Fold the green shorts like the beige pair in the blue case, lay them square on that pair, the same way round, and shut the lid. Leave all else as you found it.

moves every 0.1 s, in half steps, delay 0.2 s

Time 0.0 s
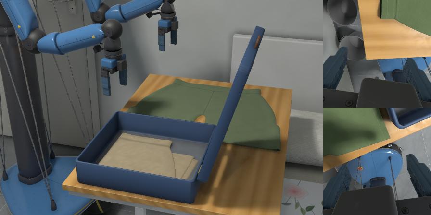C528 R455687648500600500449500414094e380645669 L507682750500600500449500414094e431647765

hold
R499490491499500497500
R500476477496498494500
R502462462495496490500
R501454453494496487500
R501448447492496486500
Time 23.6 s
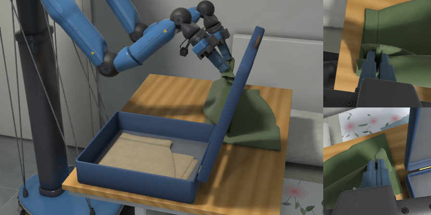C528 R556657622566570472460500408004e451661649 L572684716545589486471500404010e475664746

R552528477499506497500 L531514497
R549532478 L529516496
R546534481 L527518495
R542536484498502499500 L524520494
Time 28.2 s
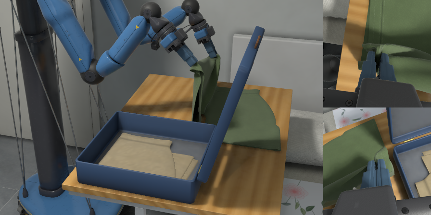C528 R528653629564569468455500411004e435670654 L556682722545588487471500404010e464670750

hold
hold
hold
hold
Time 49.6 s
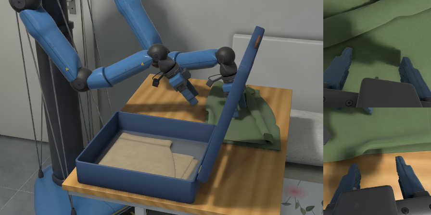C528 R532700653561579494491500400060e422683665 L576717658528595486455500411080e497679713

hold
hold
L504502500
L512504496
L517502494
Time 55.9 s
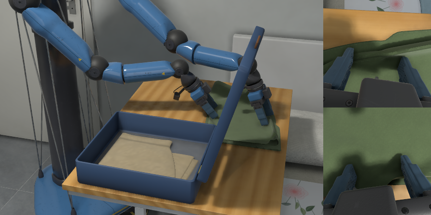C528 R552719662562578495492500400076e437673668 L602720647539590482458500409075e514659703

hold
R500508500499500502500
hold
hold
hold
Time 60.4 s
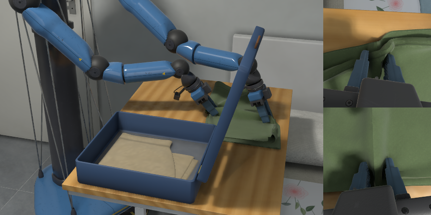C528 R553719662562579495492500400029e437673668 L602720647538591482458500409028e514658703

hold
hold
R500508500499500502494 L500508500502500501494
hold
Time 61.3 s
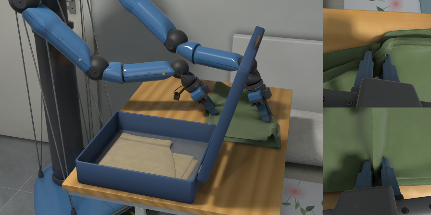C528 R553719662562578495492500400017e437673668 L602720647539591482458500409017e514658703

hold
R499508497499500502496 L502508501501500503495
hold
hold
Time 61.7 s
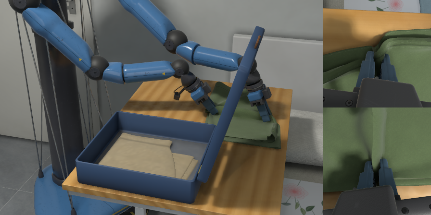C528 R553719662562578495492500400009e437673668 L602720647539590482458500409008e514659703

hold
R500508500499500502495
R500508500499500502495
hold
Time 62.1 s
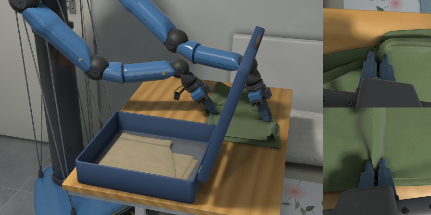C528 R553719662562578495492500400007e437673668 L602720647538591482458500409008e515658703

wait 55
R498500499 L501498503
R498490499 L499490502
R498482499 L499480502
R497476501 L499472502
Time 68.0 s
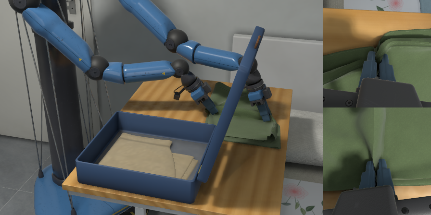C528 R553718662562578495492500400007e437673668 L602719647538591482458500409008e515658703

R496470500 L500468500
R496468500 L498468499
R497468501 L498468499
R497468501 L500468500
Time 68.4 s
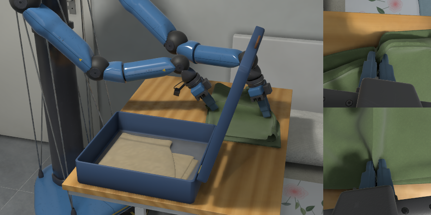C528 R552713662561579495492500400007e437673668 L602714647538591482458500409008e514659703

R497468501 L500468500
R497470501 L497468501
R497470501 L497468501
R497470501 L500470500
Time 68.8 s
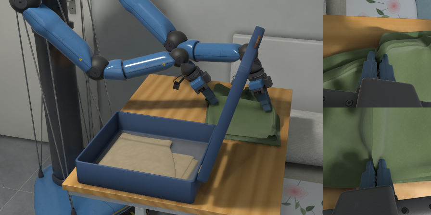C528 R552707662561579495492500400007e437673668 L602707647538591482458500409008e514659703

R497474501 L500474500
R497480501 L500478500
R497488501
L500496500
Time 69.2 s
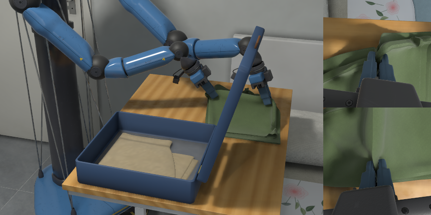C528 R552701662561579495492500400007e438672668 L601701647538591482458500409008e514659703

R500498500
L500498500
hold
hold
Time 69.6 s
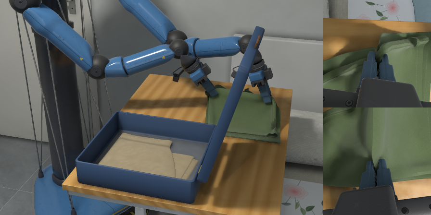C528 R552699662561579495492500400007e438672668 L601700647538591482458500409008e514659703

R497494501 L500494500
R497482501e498484499 L500482500e497486501
R497466501e498466499 L500466500e497468501
R497454501e500458500 L500452500e498458499
R497450501e502458501 L497448501e500460500
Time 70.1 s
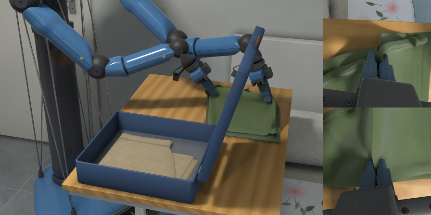C528 R552697662561579495492500400007e438670668 L601698647538591482458500409008e514658703

R498452499e500460500 L498452499e498462499
R498458499e500462500 L500460500e498462499
R498462499e500462500 L500464500e500464500
R499462502e500462500 L500464500e499464502
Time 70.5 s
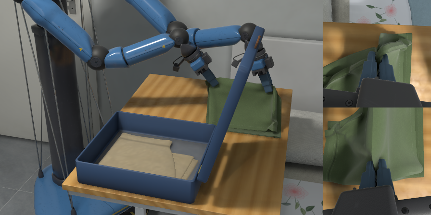C528 R552687662561579495492500400007e438661668 L601687647538591482458500409008e514648703

R499460502e500462500 L500460500e500462500
R497460501e498462499 L500460500e500462500
R498462499e498462499 L500462500e497464501
R498466499e498464499 L500464500e497464501
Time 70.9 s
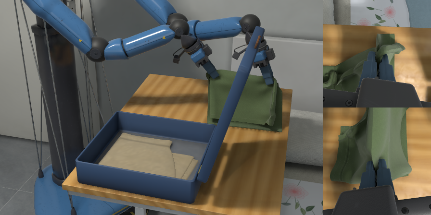C528 R552679662561579495492500400007e438653668 L601679647538591482458500409008e514640703

R497474501e496466500 L500472500e497466501
R497486501e496478500 Le497480501
hold
hold
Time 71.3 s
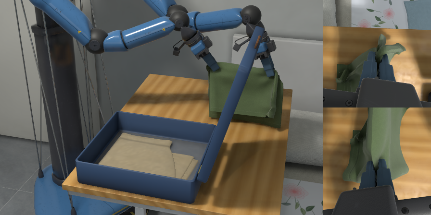C528 R552671662561579495492500400007e438645668 L601672647538591482458500409008e514632703

R500498500
hold
hold
hold
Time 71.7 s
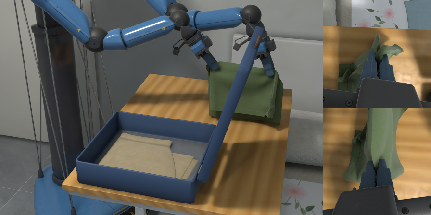C528 R552671662561579495492500400007e438644668 L601672647538591482458500409008e514631703

hold
hold
hold
hold
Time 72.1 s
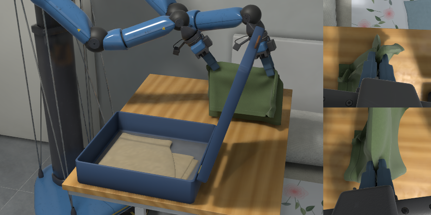C528 R552671662561579495492500400007e438644668 L601672647538591482458500409008e514631703

hold
hold
hold
hold
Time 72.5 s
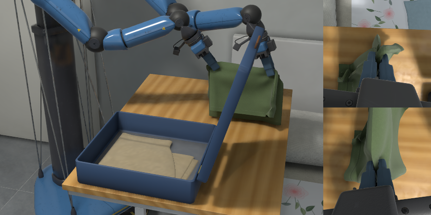C528 R552671662561579495492500400007e438644668 L601672647538591482458500409008e514631703

hold
hold
hold
hold
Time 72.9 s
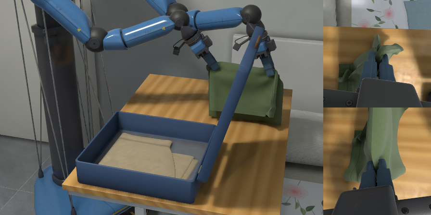C528 R552671662561579495492500400007e438644668 L601672647538591482458500409008e514631703

hold
hold
hold
hold
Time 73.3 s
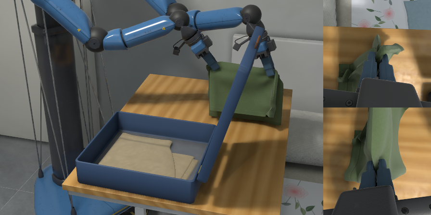C528 R552671662561579495492500400007e438644668 L601672647538591482458500409008e514631703

hold
hold
hold
hold
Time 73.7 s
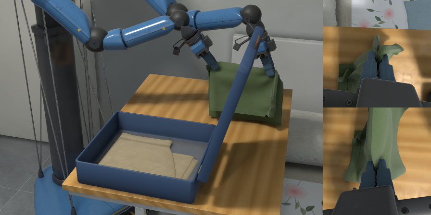C528 R552671662561579495492500400007e438644668 L601672647538591482458500409008e514631703

hold
hold
hold
hold
hold
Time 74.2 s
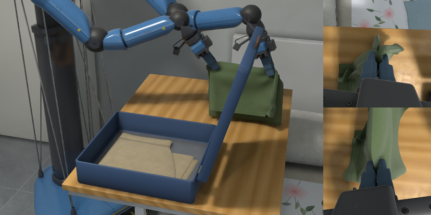C528 R552671662561579495492500400007e438644668 L601672647538591482458500409008e514631703

R496486499503498497500 L498486499496502499500
R494474498506496496500 L495474496494506498500
R493468497507496494500 L493468495494508500500
R493466497507496494500 L492466493492506499500
R491466496505494493500 L491464495492506499500
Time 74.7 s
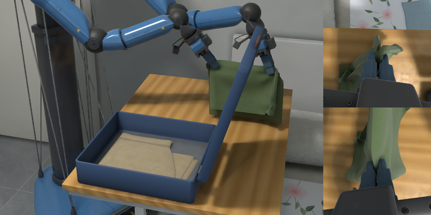C528 R551669662563578497494502400007e437644668 L601669647538590480456498410008e514632703

R488464498505494493500 L489466494494508500500
R486464497507496494500 L488466493494508500500
R487466495506496496500 L485466494494506500500
R483468494504496495500 L485466494494506498500
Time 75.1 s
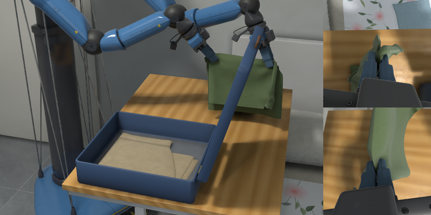C528 R550661661567575503498506400007e436646666 L599662645537589473451494413008e514632704

R481468495 L483468494495504496500
R476468495501500498500 L478468496497502497500
R471470498501498498500 L474470496497502497500
R468472499501498496500 L469470497497502497500
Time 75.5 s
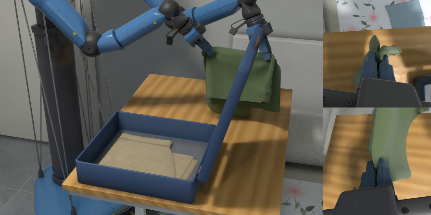C528 R546654660569572507500509400007e434647664 L596655644537587468448491415008e513634705

R464470499 L465472497497502497500
R459470501501500498500 L460472500497502497500
R456474503501500498500 L457474501499502497500
R454474504 L456474503499502497500
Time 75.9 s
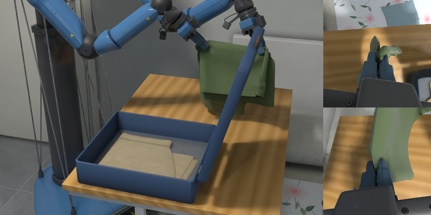C528 R540648659570571508501510401007e431649664 L589648643538586465446490416008e510637704

R451476505501498498500 L452476503497502497500
R451478505 L449480504
R448482506 L449482504
R448482506 L449484504498502499500
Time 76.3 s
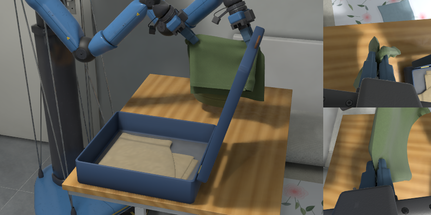C528 R530643660571569508501510401007e426653664 L579643644540584463445490417008e505641705

R448484506501500498500 L449486504
R450486507 L451488505499500497500
R452488508 L451490505
R455490506 L455492506
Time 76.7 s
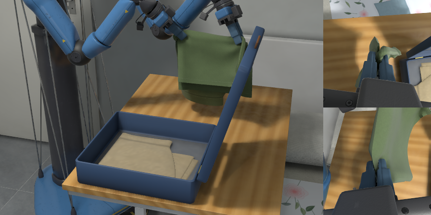C528 R519639661572569508501510401007e421656664 L568639645540584462444490418008e500645705

R462492505 L462494505
R477496504 L478496502
hold
L500500500
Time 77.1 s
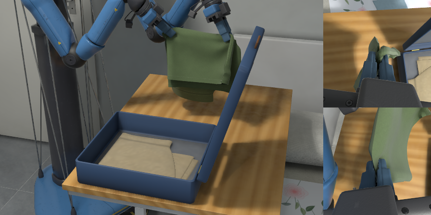C528 R509637662572569508501510401007e416658665 L558638646541583462444490418008e496648705

R500498500
hold
hold
hold
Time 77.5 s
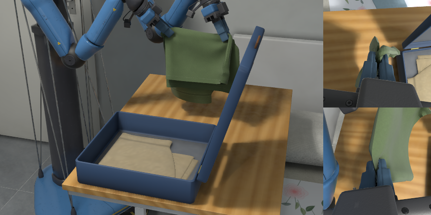C528 R509637663572569508501510401007e416659665 L558638646541583462444490418008e495648705

hold
hold
L500500500
hold
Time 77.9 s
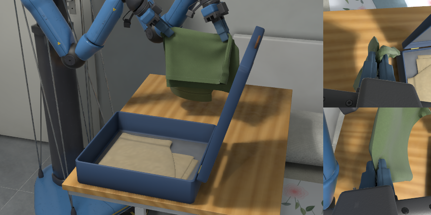C528 R508637663572569508502510401007e416659665 L558637646541583462444490418008e495648705

hold
hold
hold
hold
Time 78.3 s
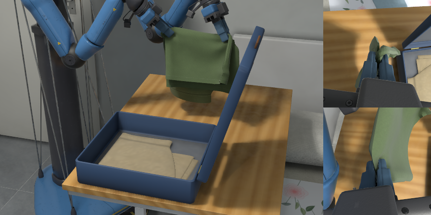C528 R508637663572569508501510401007e416659665 L558638646541583462444490418008e495648705

hold
hold
hold
hold
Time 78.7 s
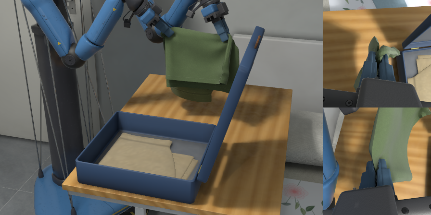C528 R508637663572569508501510401007e416659665 L558638646541583462444490418008e495648705

hold
hold
hold
hold
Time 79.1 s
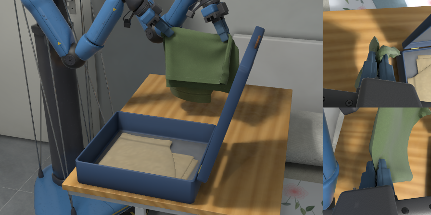C528 R508637663572569508501510401007e416659665 L558638646541583462444490418008e495648705

hold
hold
hold
hold
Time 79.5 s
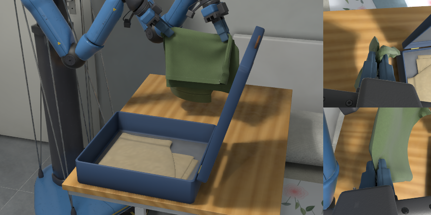C528 R508637663572569508501510401007e416659665 L558638646541583462444490418008e495648705

hold
hold
hold
hold
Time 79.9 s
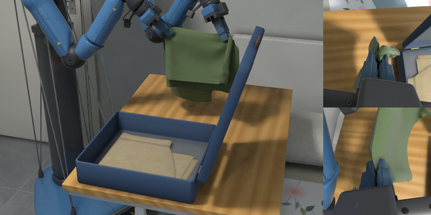C528 R508637663572569508501510401007e416659665 L558638646541583462444490418008e495648705

hold
hold
hold
B497498500
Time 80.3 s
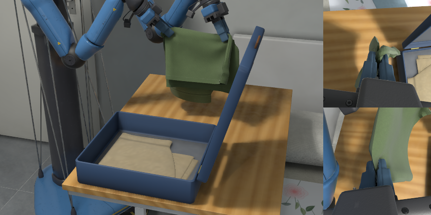C528 R508637663572569508501510401007e416659665 L558638646541583462444490418008e495648705

B487492500
B474484500
B466479500
R481490506499500497500 B466479500
B472483499
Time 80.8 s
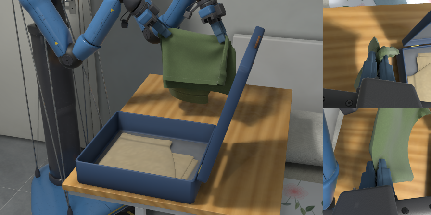C528 R504638664571569509501511401007e410659667 L553639647540584462444490418008e489648707

B483490499
hold
hold
hold
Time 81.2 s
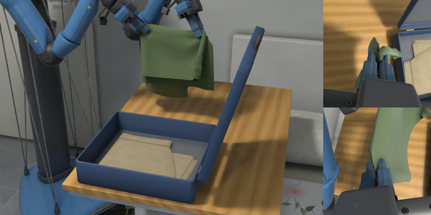C528 R485636668573568508501510400007e395659670 L534636652541583462444490418008e475648710

hold
hold
hold
hold
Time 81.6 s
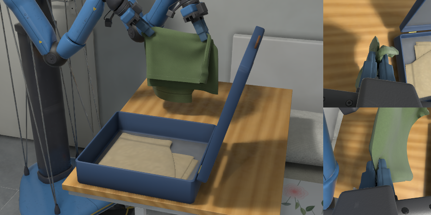C528 R490638667572569508501510401007e396659670 L539639650540584462444490418008e475648710

hold
hold
hold
R497498501 L497498501
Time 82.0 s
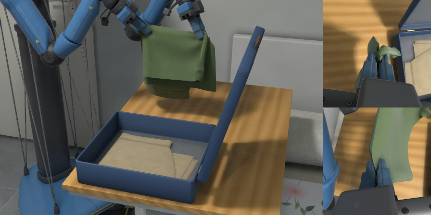C528 R488637668572569508501510401007e396659670 L537637651541583462444490418008e475648710

R493504502e500508500 L493502502e500508500
R495518502e500522500 L496518500e500522500
R500536500e498536499 L500536500e500536500
R503548499e496544500 L503548499e497544503
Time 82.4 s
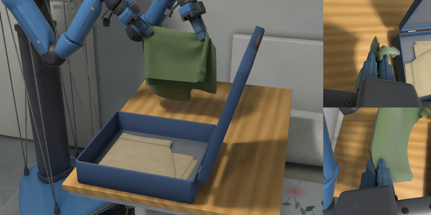C528 R489638668572569508501510401007e396659670 L537638651541583462444490418008e475649710

R500552500e493546502 L503554499e496546505
R497544501e497542501 L500546500e499544502
R497534501e503540499 L497536501e503540499
R497524501e509536499 L497524501e506534496
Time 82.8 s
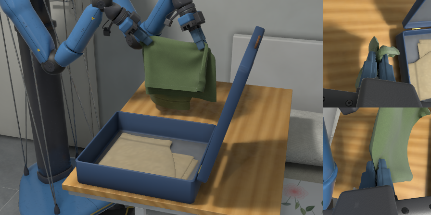C528 R489648668572569508501510401007e395668671 L538649651540583462444490418008e474658711

R497512501e509522499 L499512502e506520496
hold
hold
hold
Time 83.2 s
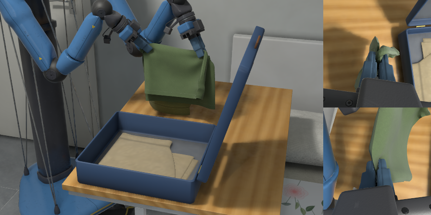C528 R488654668572569508501510401007e396676670 L537655651541583462444490418008e475665710

hold
hold
hold
R497506492499500502500 L497506492
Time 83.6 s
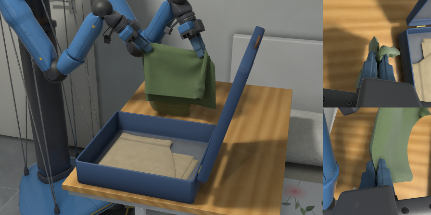C528 R488654668572569508501510401007e396676670 L537655651541583462444490418008e475665710

R492512486500500504500 L495512485
R490516481500500504500 L493514480
R489518479500500504500 L491516477
R487520478500500506500 L491520477
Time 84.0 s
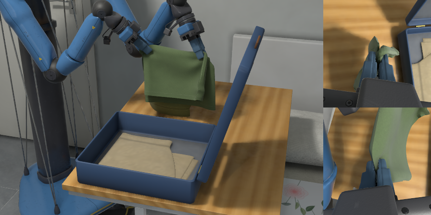C528 R488656666571570508501510401007e396676670 L537656649540583462444490418008e474665710

R487522478500498506500 L491522477
R489526479502498507500 L491524477500498500500
R490528477502500507500 L492526476
R488528476500500506500 L492528476
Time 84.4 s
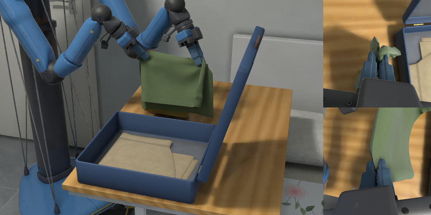C528 R486660661568573508501510401007e393677668 L535661644540583462444490418008e472666709

R488530476501500509500 L494528476
R489532479501500509500 L493530478498498499500
R489534479501500509500 L493532478
R491534479501500509500 L495534479
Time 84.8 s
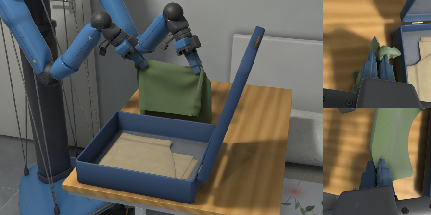C528 R484667656564576509501511401007e391678666 L533667639540584463445490417008e469667709

R491534479501500509500 L495532479501498498500
R490534481500500506500 L494532481
R491534484500500506500 L496532481500498500500
R490532486502500507500 L497530484500498500500
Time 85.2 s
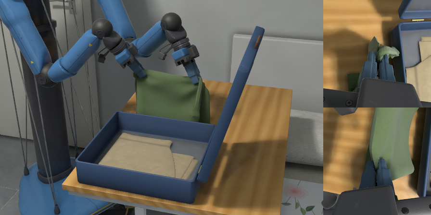C528 R482674651559580509500511401007e389678665 L532675634541584464446490417008e466669709

R492530486502500507500 L497528486
R493528489500500506500 L498528489503500499500
R493526491500500506500 L499524491
R494514493 L500512494500498500500
